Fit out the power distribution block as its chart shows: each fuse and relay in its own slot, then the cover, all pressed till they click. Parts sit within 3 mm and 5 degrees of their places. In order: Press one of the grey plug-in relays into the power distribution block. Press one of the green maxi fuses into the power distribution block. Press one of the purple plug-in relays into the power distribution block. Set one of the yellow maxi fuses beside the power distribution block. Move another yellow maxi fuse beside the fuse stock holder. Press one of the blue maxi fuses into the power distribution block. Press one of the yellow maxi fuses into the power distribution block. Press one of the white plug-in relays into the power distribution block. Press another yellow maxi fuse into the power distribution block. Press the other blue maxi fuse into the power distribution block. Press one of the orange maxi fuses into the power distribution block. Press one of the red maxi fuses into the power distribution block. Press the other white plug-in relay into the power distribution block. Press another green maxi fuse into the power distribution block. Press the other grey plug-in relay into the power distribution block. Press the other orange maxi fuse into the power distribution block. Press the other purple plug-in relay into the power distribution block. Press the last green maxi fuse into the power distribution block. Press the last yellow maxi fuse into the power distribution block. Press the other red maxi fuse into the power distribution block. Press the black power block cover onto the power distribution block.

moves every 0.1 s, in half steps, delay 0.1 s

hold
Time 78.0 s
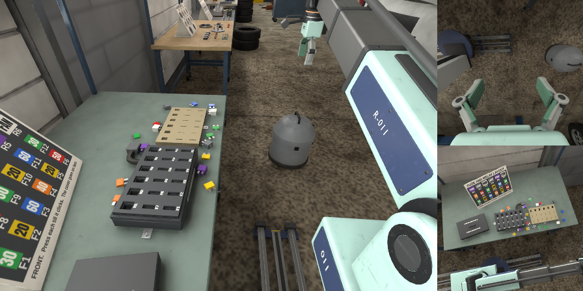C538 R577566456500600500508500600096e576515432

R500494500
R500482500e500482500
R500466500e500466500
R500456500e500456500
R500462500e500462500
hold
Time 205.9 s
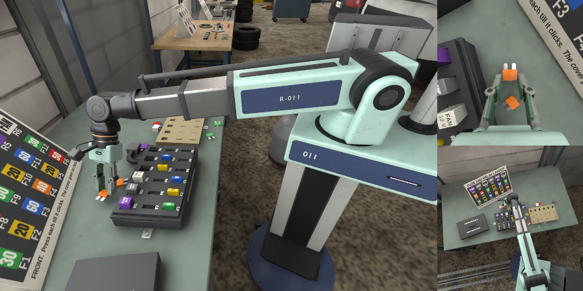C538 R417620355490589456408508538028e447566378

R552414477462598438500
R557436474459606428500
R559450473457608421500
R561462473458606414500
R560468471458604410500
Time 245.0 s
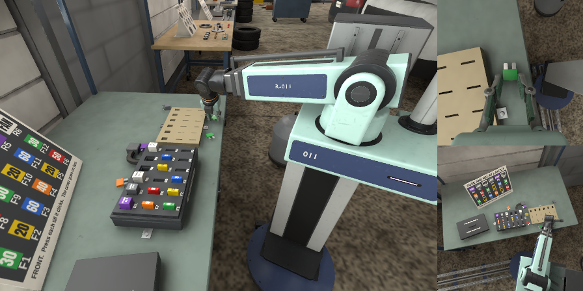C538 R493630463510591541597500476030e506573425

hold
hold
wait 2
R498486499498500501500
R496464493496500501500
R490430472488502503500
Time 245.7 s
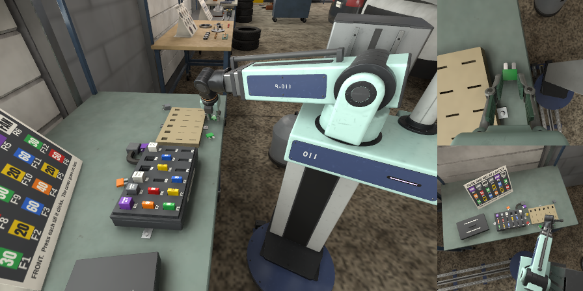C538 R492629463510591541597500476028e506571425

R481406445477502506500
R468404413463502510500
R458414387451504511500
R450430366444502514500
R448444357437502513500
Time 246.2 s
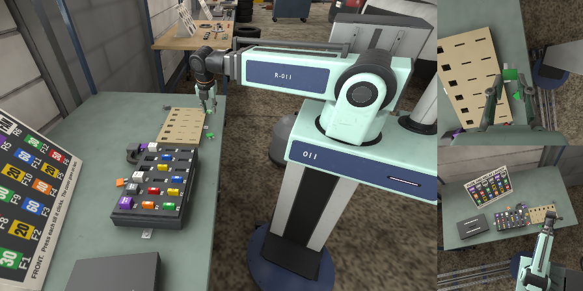C538 R486611446504598518597500474028e504554422

R444454351435500514500
R444462350433498514500
R443470348431496513500
R443474348431494513500
R443478348429492513500
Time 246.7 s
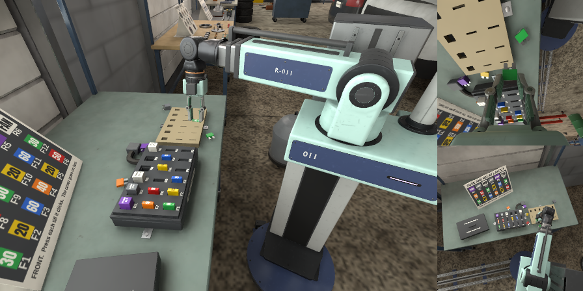C538 R475604416496596473597498476028e499549418

R443482346429492513500
R443486346429490513500
R443490346429490513500
R443494346429488513500
R443502348431488513500
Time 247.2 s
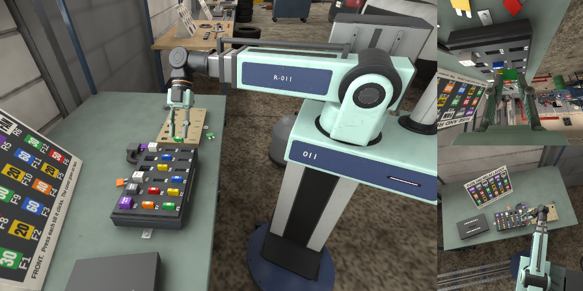C538 R463601385492573432599497484028e491558413

R446516359435488514500
R454530378443488512500
R466540414459492509500
R480542450476496504500
R492532477
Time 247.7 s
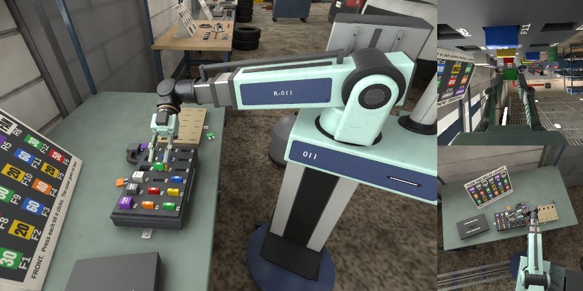C538 R455607362493544410600500493028e482576405

R497520490496500501500
hold
hold
hold
hold
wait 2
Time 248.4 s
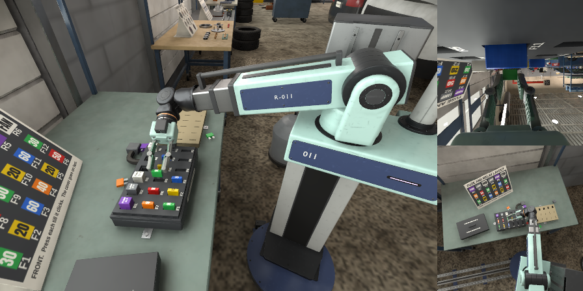C538 R454609361493542410600500493028e481579405

hold
R501504502500500500490
R499510502
R499516502
R500522500
R500526500
R500528500
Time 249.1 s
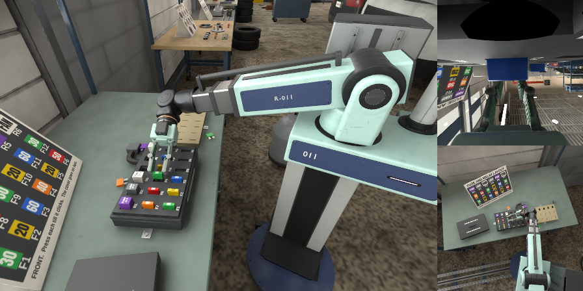C538 R454612361493542410600500493028e481581405

R500528500502500499500
R499532498504500499500
R499530498506500498500
R499532498
R499524498508500498500
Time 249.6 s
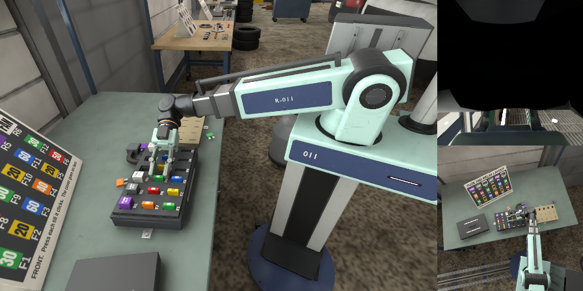C538 R455615361493541409600501492028e481584405

hold
hold
hold
hold
hold
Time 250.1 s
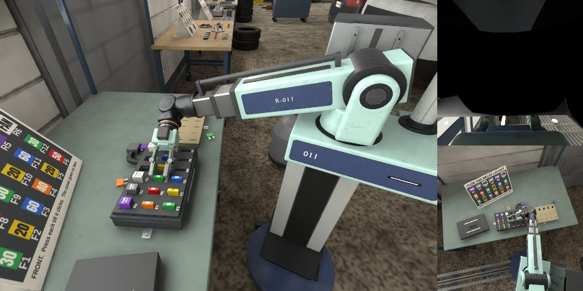C538 R455616361493541409600500492028e481585405

R499508498506498498500
R499500498502498499512
R500498500
hold
R500498500502500499500
R500494500
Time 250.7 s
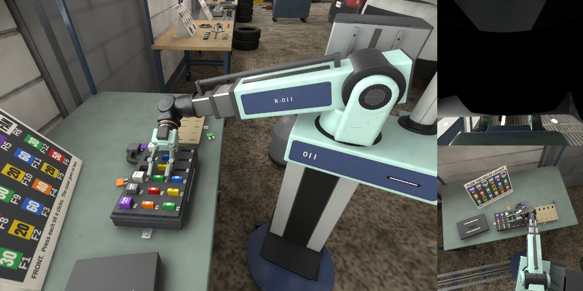C538 R454616361494542409600500493040e481584405

R499478502502500501500
R497460513504498507500
R493446543510492522500
R487442580518486541500
R482452615528480557500
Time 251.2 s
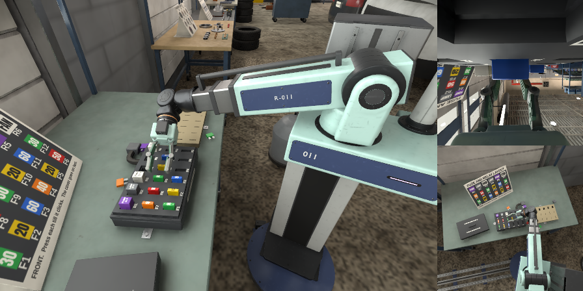C538 R454609365493545411600507495040e481576409

R477468641536474569500
R476484654541468574500
R474494661543462573500
R475502663546458570500
R475506663548456568500
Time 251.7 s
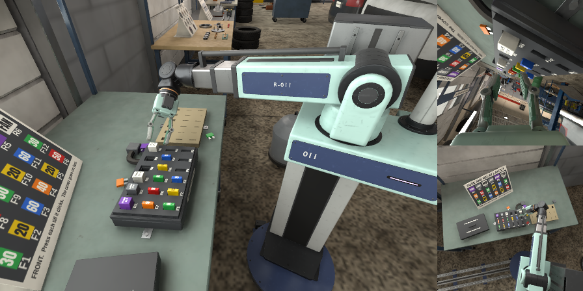C538 R449604394484561422584550522040e480565428

R475508663551454565500
R475510663553450562500
R475512663553448558500
R473514663556446553500
R473514663557442549500
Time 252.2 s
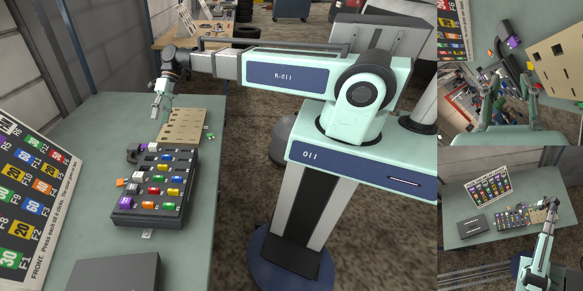C538 R444605427477576440543564564040e477559448

R473516663558440544500
R473520663557438540500
R473524663558436536500
R472528661558436530500
R474532659559434525500
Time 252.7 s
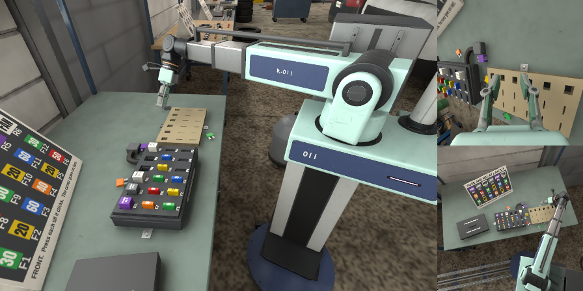C538 R439609459473588461493538592040e472557467

R475538648555438520500
R477542633549444513500
R483544602538456508500
R486540568526470505500
R493530535
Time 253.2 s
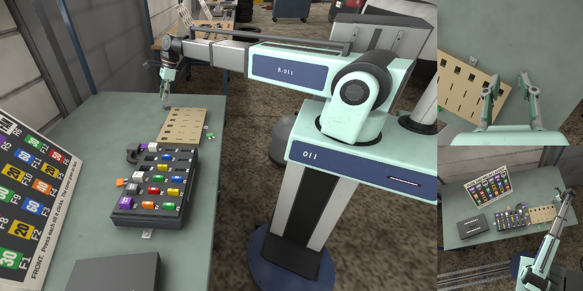C538 R434616486473595481454505589040e467561480

hold
R500506506
hold
hold
hold
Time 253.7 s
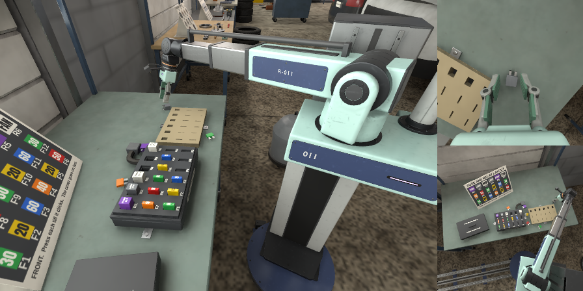C538 R433619489473595484450500587040e467563481

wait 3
R501508504500512500500
R504516505500522500500
R507522509500530500500
R507526509500530500500
R504534505
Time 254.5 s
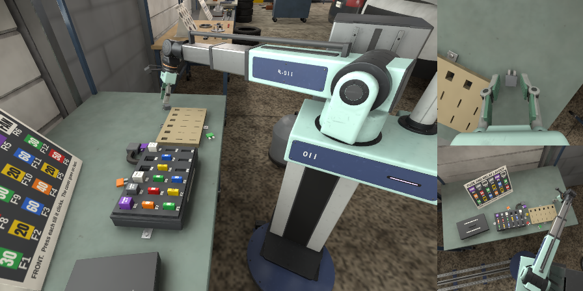C538 R434621490472595488460500592040e468565480

R503540503500512500500
R500538500
R500530500
R500522500
R500514500
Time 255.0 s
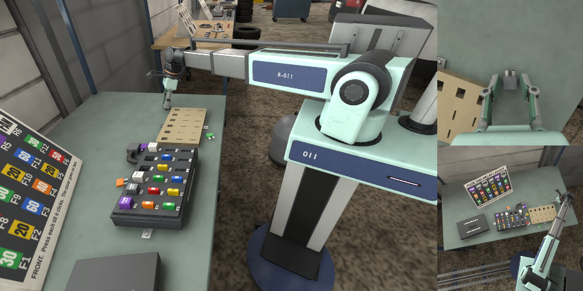C538 R434628491471595490467500594040e469571479

R500508500
hold
R500500500500500500479
R500500500
hold
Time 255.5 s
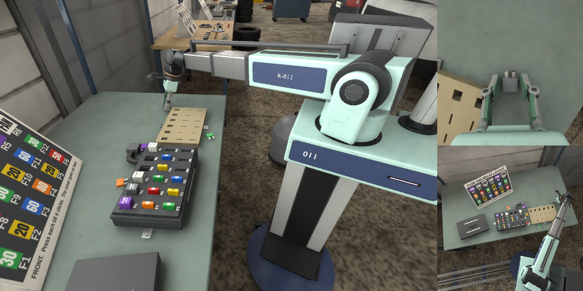C538 R434629491471595490467500594034e469572479

hold
hold
hold
R497486497500500500490
R493474491500502500500
R482468474500506500500
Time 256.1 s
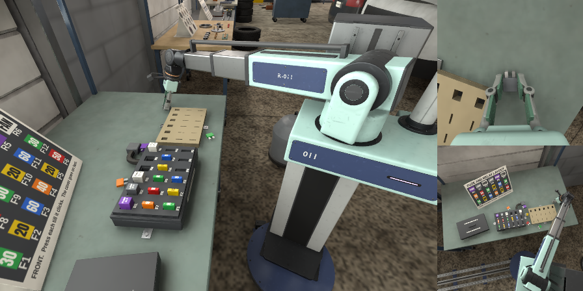C538 R434628490471595490467500594027e469570479

R474476459500508500500
R468494453500510500500
R472510458500508500500
R482520472500506500500
R489522484
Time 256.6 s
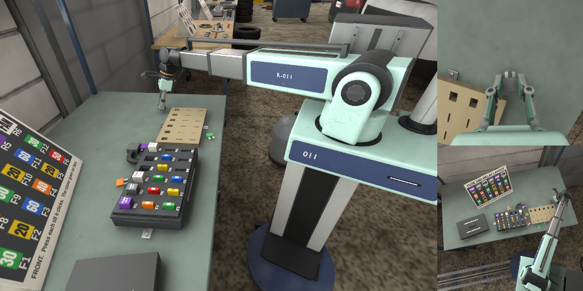C538 R429626483470595491472500596027e465569471

R496518495
R499514498
R500508500
hold
hold
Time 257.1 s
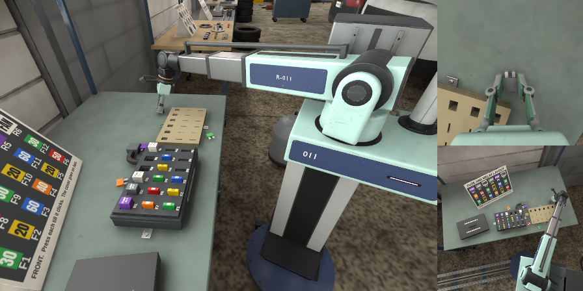C538 R428629482470595492473500596027e464572470

hold
R500500500500500500512
hold
hold
hold
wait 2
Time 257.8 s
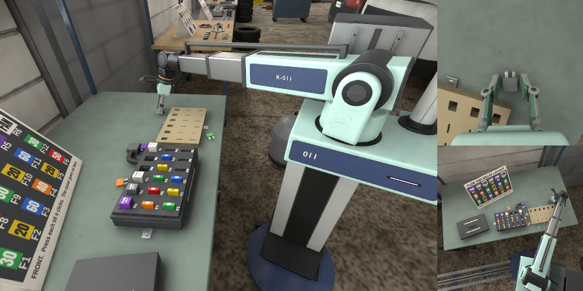C538 R428629482470595492473500596039e464572470

R500488500
R500466500
R507444502497500513500
R520430505490500532500
R527442507487500543500
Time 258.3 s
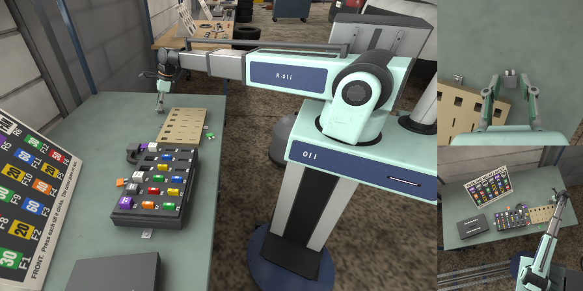C538 R429622482465593490473500596039e468567471

R525472508488500541500
R516498506493500529500
hold
hold
hold
